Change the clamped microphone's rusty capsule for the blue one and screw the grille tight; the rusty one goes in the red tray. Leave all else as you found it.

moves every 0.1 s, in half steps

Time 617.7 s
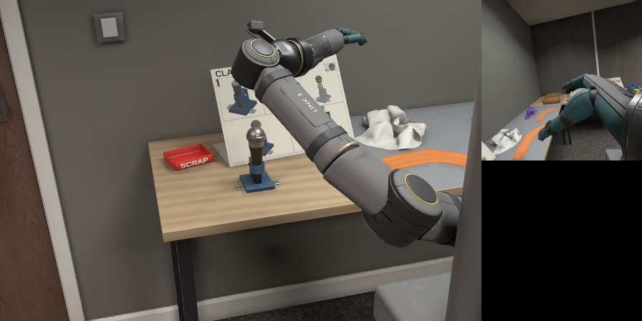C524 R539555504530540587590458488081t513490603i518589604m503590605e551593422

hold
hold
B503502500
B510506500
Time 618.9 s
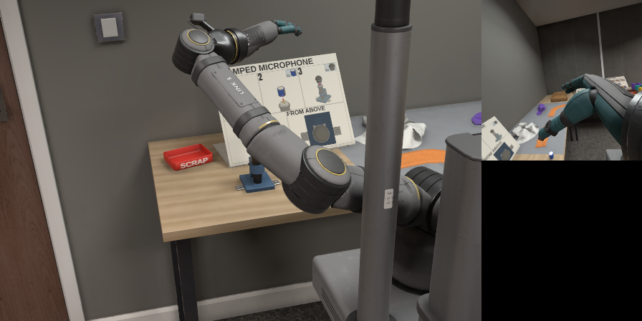C524 R510555532530540587590458488081t513490603i518589604m503590605e522594451

B555535500
B551533500
B545530501
B537525501
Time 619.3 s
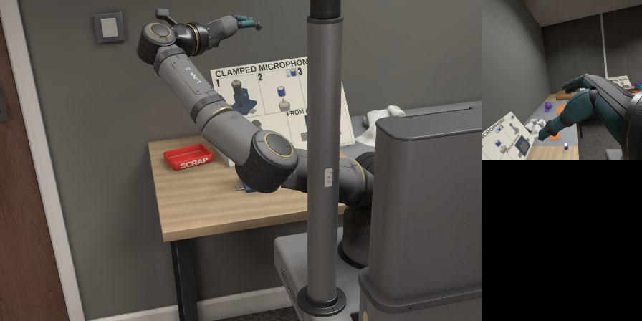C524 R491555551530540587590458489081t513490603i518589604m503590605e504594469

B528519500
B519512500
B509506500
hold
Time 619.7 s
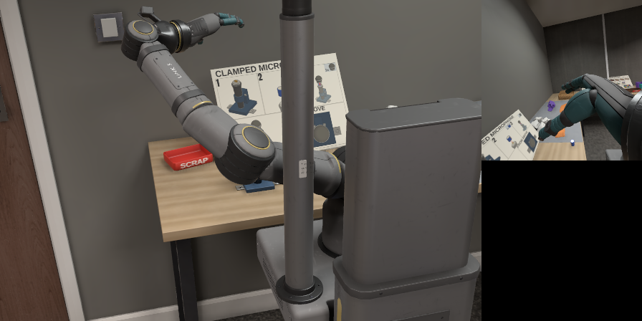C524 R484555558530540587590458489081t513490603i518589604m503590605e497594476

hold
hold
hold
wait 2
E495502
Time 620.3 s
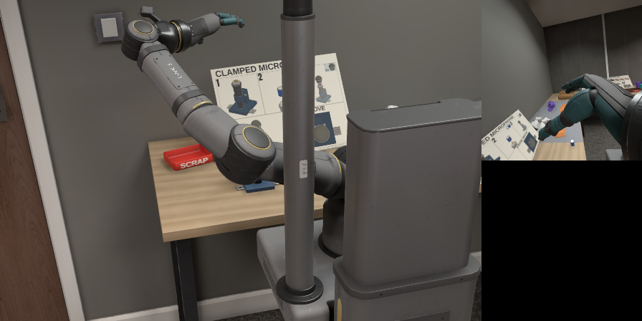C524 R484555557530540587590458489081t513490603i518589604m503590605e497594476

E475510
E444524
E409539
E381550
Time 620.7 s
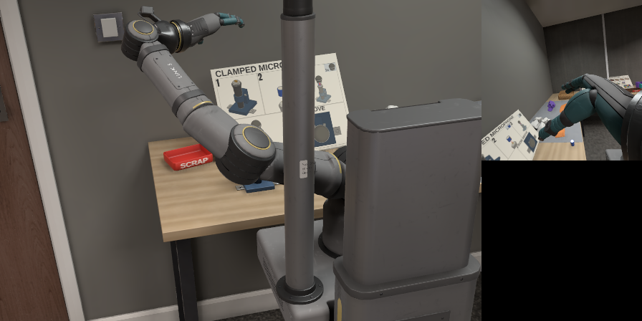C524 R484555557530540587590458489081t513490603i518589604m503590605e497594476

E367556
E369555
E387548
E419534
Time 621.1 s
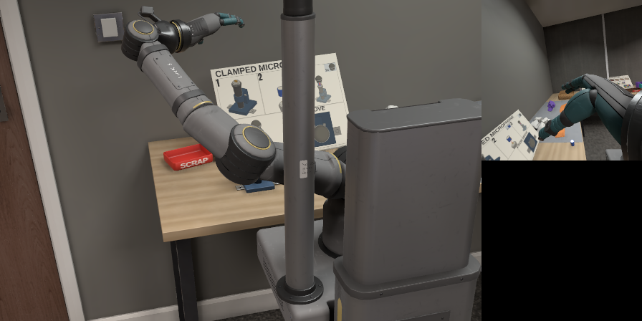C524 R484555557530540587590458489081t513490603i518589604m503590605e497594476

hold
hold
hold
hold
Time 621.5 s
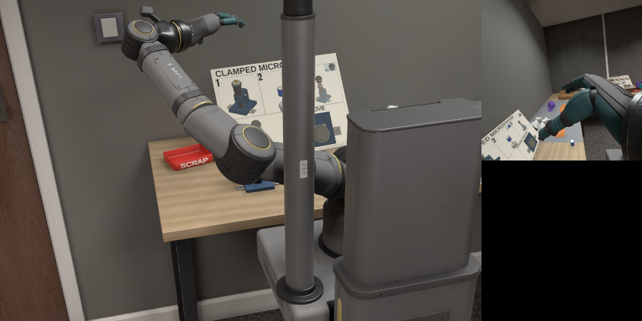C524 R484555557530540587590458489081t513490603i518589604m503590605e497594476

hold
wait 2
R508514511489500506500
R514534524477498512500
R524558541461496520500
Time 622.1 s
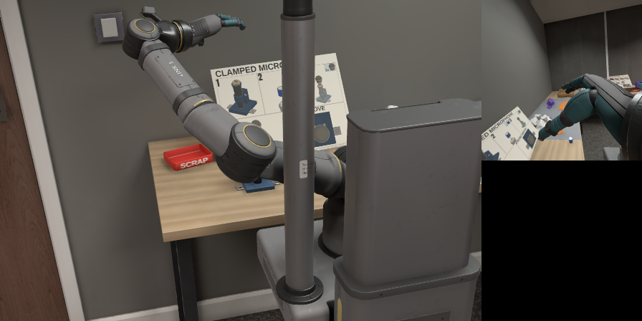C524 R485558559529545585591459491081t513490603i518589604m503590605e497592476

R531578554449496526500
R536594563440496529500
R537604569436496530500
R539608571434498530500
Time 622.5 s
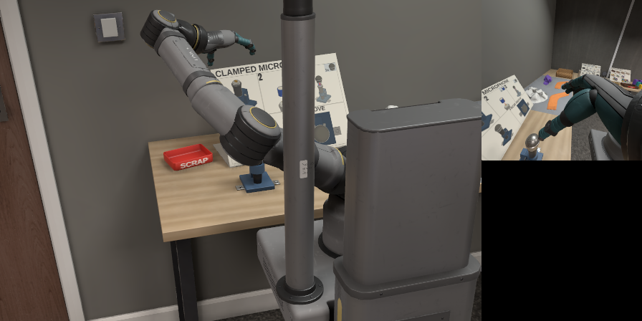C524 R490574568517574565596474504081t513490603i518589604m503590605e500585480

R539608571436498528500
R537608571437498524500
R537610571441498521500
R537608571444500517500
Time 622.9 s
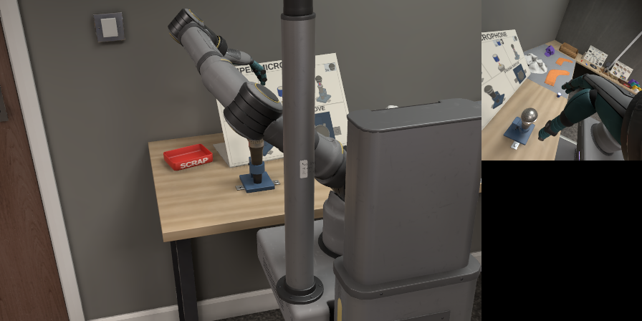C524 R496594580505595532599491512081t513490603i518589604m503590605e501578493

R537604567447500512500
R531590558457500507500
R525572547466500503500
R517544530
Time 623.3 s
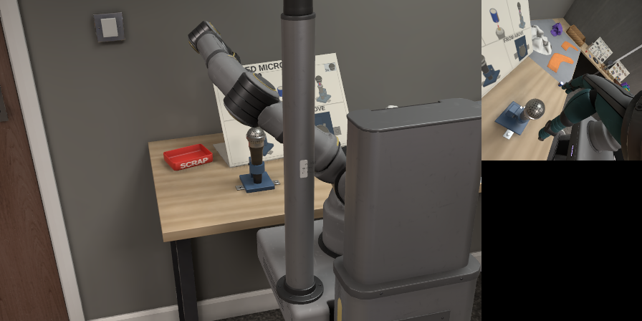C524 R501611589500600504599499512081t513490603i518589604m503590605e500579509

R508520515492500501500
R505504503
hold
hold
hold
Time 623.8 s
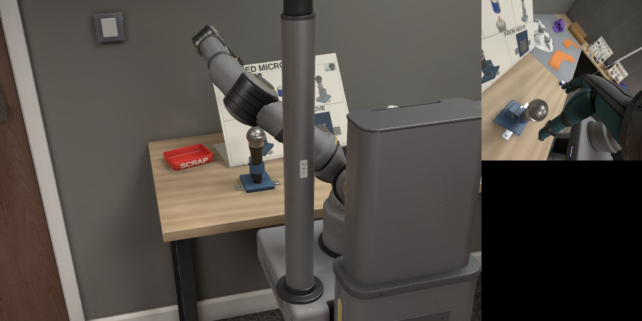C524 R502614591500600500599500512081t513490603i518589604m503590605e500580511

hold
hold
R502498502
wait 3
R505520505500522500500t500505501i500495501m500494500
R505542507500544500500t500511501i500489501m500489500
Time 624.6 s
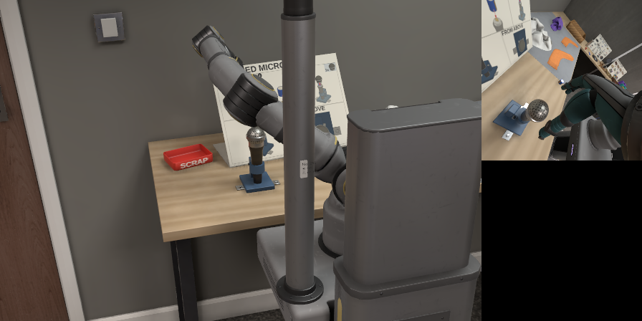C524 R502615591500600500600500506081t513493604i518585605m503586605e500580512

R506564511498562500500t500507502i500496501m500496500
R505574509498566500500t500516502i500491501m500494500
R507572507498558500500t500503500i500497500
R505562503500544500500t500507500i500495500
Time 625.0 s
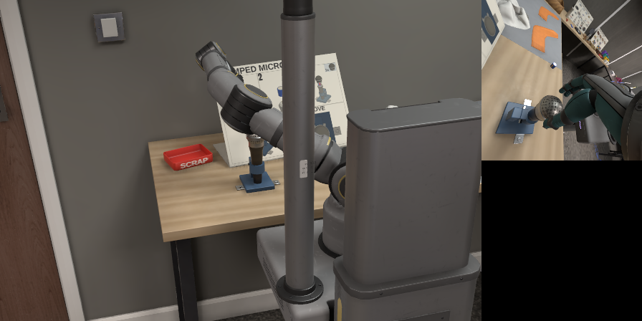C524 R502628592500600500595500469061t513504606i518577606m503579605e498589522

R504538501500526500500t500493498i500503499
Rt500497500i500501500m500498500
Rt500511500i500492500m500494500
Rt500500499i500499500m500501500
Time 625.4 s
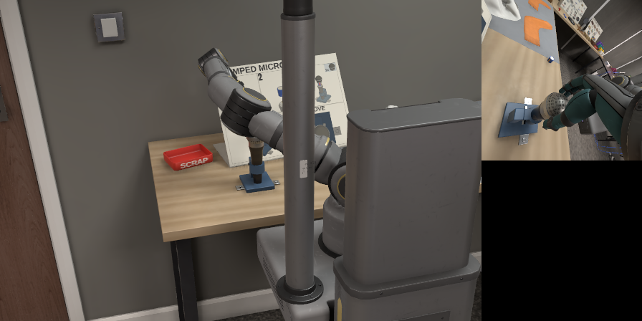C524 R503631592500600500592499462054t513507606i518573606m504575605e497591525

Rt500504500i500498500m500499500
Rt500493499m500497500
Ri500493500m500490500
R500500502i500491499m500488500
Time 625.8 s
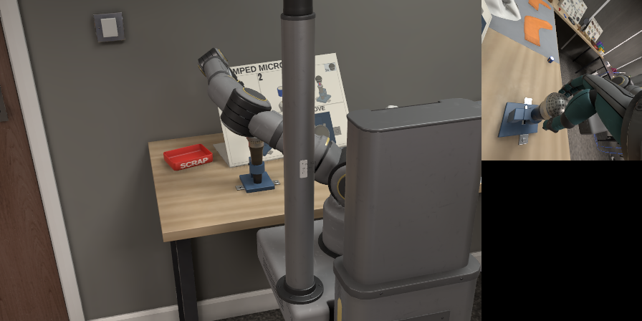C524 R503631592500600500592500462055t513502605i518570606m504569605e497591525

R500500502500498502500i500491500m500493500
Rt500503500i500501499m500499499
Rt501514500i500495499m500496499
R500500502500498500500t501527498i499487498m500492498
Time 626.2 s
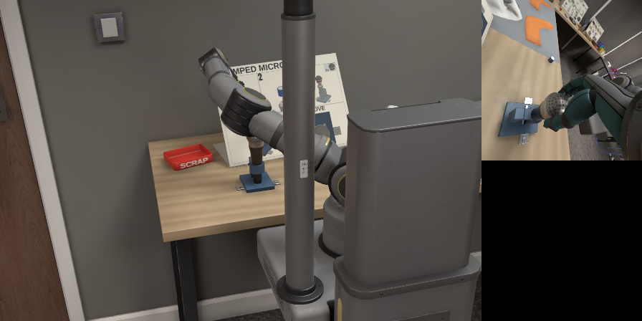C524 R503631592500600500593500462047t513509605i518568605m503568605e497591525

R500498502500492500500t502533494i499480496m500488497
R500498500500482500500
R500498500500464500500t502532491i500476494m501483496e497482464
R500498500500444500500
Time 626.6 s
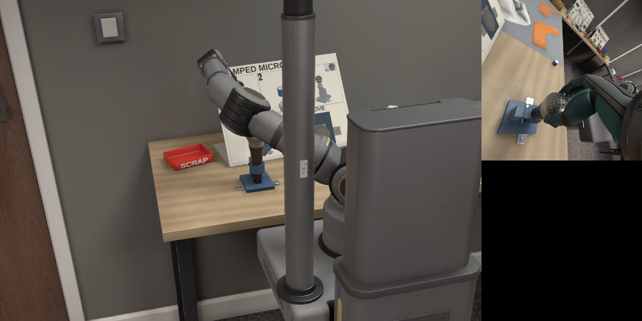C524 R503631592500600500597500475043t517511605i517567605m502566605e497590522

R500498502500416500500t498531491
R501498504502392500500
R501498504502378500500
R500498502502372500500t496532491e547424398
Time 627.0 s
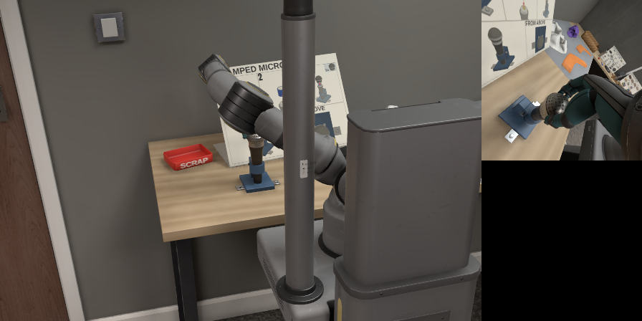C524 R503631593500600500593501537044t514510605i519565605m503566605e498583507

R500498500500370500500
R502498500500370500500i498479495m501485496
R502498500500372500500t501532492i498480495m501486496
R504498499502372500500
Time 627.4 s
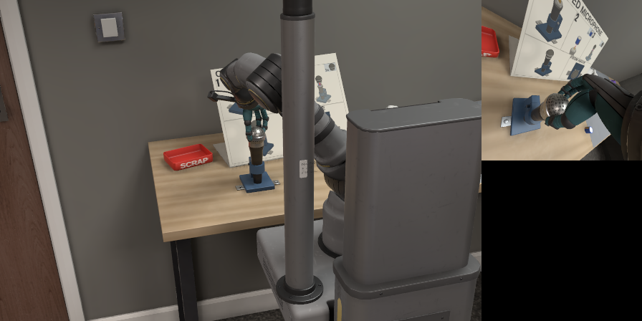C524 R502631593500600500541501591044t512509605i518565605m504566605e512567495

R504496499502376500500
R504496499500380500500t500531493i499481496m500486497
R504498499500388500500
R506500501500394500500t500530493
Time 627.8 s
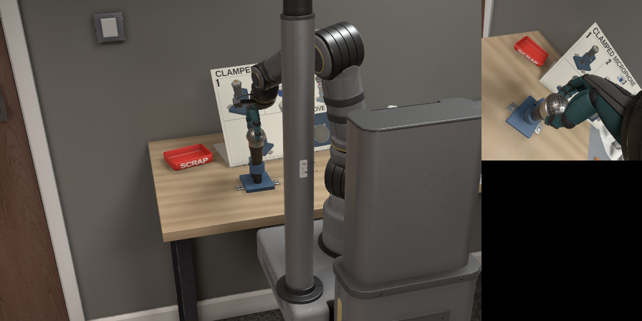C524 R502631592500600500471500596044t513510605i518566605m503566606e539555500

R506502501500398500500t500529494i499481496m501486496
R507500503500396500500t500528494
R507500503500390500500
R507500503500384500500e537514581
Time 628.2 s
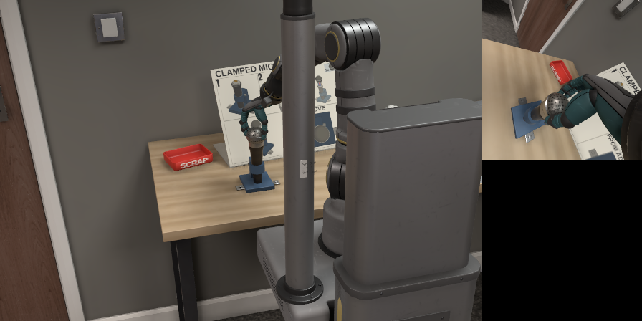C524 R502631592501600500420501560044t514509605i519566605m504566606e549554509

R505500503498378502500
R505500503498374502500t499530493i499480495m500486496
R507500505498372502500
R505500505500372500500
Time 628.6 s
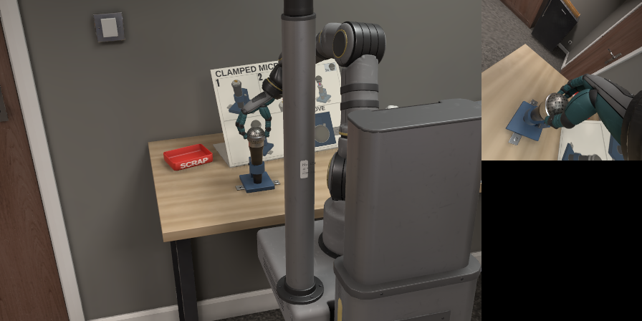C524 R502631592500600500401500488044t514509605i519565605m504565606e555559527

R505500505500372500500
R505500505500372500500
R505500507500372500500
R503500508500372500500
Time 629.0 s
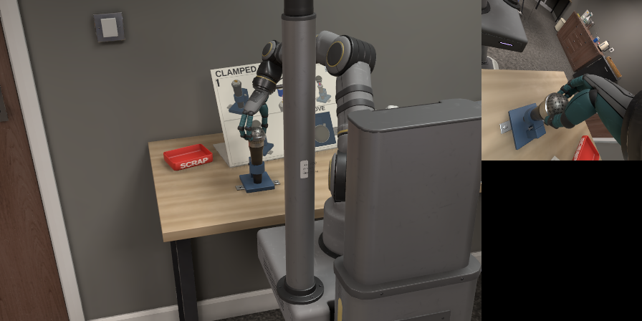C524 R502631592500600500437500422044t514509605i519565605m504566606e555571545

R503500508500378500500
R503500506500412500500
R501500506500454500500
R501500506t499531492i498479495m500485496
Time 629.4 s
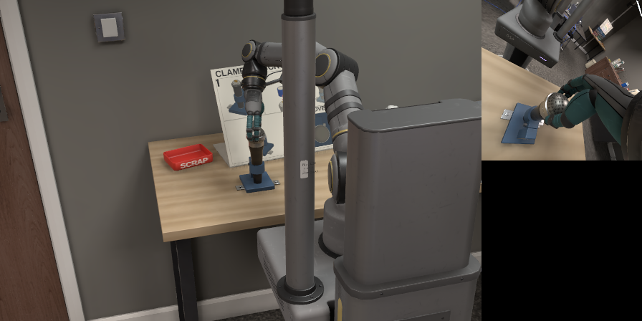C524 R503631592500600500480500402044t514510605i519566605m504566606e547580553

hold
hold
R500500502500500500500
hold
hold
hold
R500500502
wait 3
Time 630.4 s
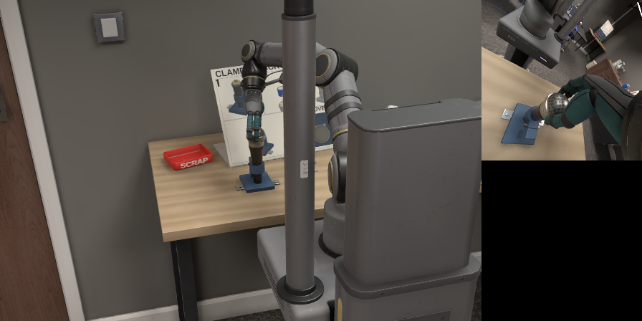C524 R503631592500600500481500402044t514510605i519566605m503566606e547580553

R501500504t499524495i499484497m501489497
R501500506t499508499i499494499m500496499
R501500506502506500500t500499500i500501500m500501500
R501500506502520500500t500499500i500501500m500501500
R501500504502556500500t500498500i500501500m500501500
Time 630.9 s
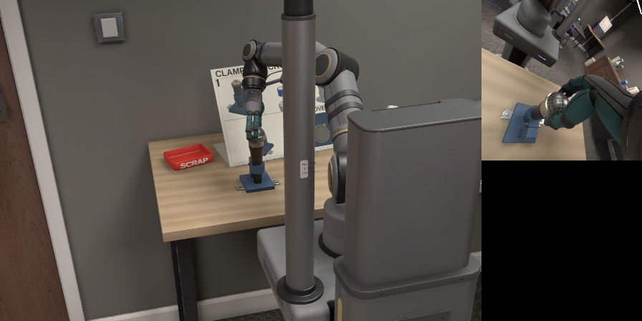C524 R503631592500600500474500403048t514508605i519569605m503569606e548580553

R502500502500594500500t500498500i500501500m500501500
R502498502500622500500t500495500i500504500m500504500
R502498502498632500500t499493500i499508500m500509500
R502498502498636500500t499495500m500507500
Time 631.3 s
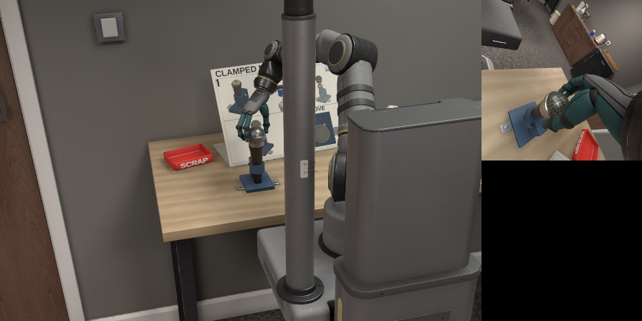C524 R502631592501600500418501442061t513503605i519576605m503576606e556570544

R504498501500636502500t499498500i499502500m500503500
R504498501500636500500
R504500501500636500500t500501500
R504500501500636500500t500501500m500499499
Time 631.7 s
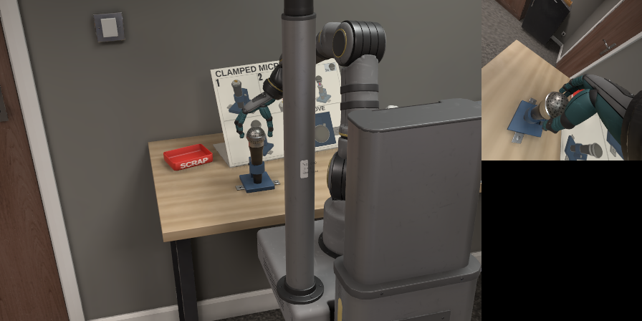C524 R502631592501600499402501520062t513502605i518576605m503577606e555558524

R504500501502632500500
R502498500502620500500
R502498500502606500500
R500498502502596502500
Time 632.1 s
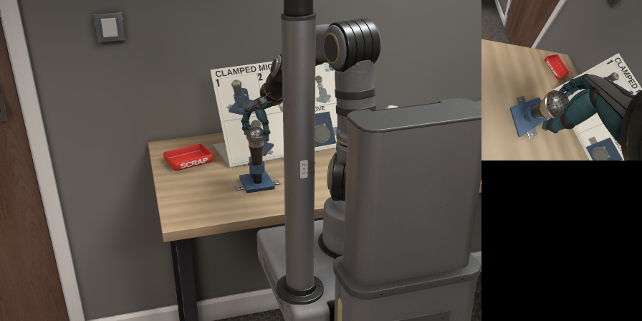C524 R503631592501600499440501580061t513502605i518576605m503576605e548554507

R500498502502592502500e470500462
R498498502502592502500
R500498502502594500500e451506481
R499496504502600500500e427514483
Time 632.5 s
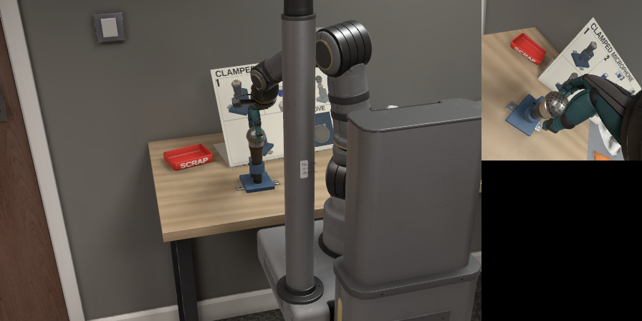C524 R503631592500600500491500600061t513502605i518576605m503576605e543555502

R501496504502606500500
R500500502500616500500
R500504500500624500500
R500506500500630500500
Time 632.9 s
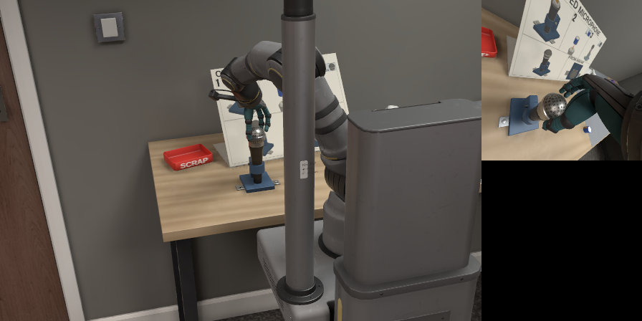C524 R503630592500600500558500581061t513502605i518576605m503576605e521561499

R498504500500632500500e382584548
R500502500500632500500
R500502500498632500500
R502502500498632500500e462574609
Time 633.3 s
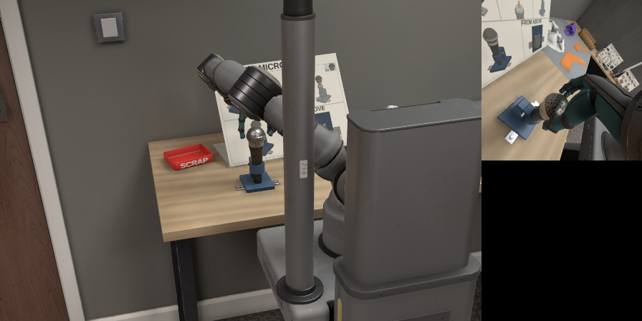C524 R503631592500600500599500514061t513502605i518576605m503576605e503576509

R500500500498630502500
R502498502500596500500
R502496502500552500500
R502496500
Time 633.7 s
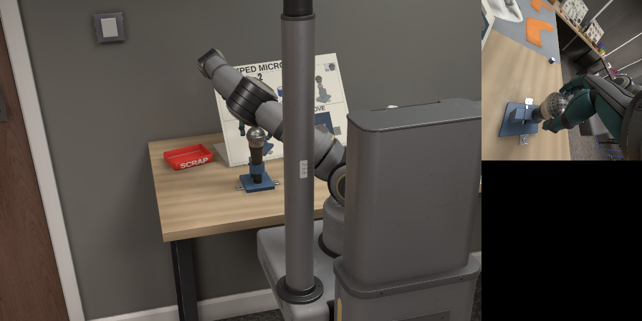C524 R503631592501600500593500463061t513502605i518576605m503576605e501586525

hold
hold
Rt500501500i500499500m500498500
Rt500507500i500493500m500493500
Rt500512500i500488500m500489500
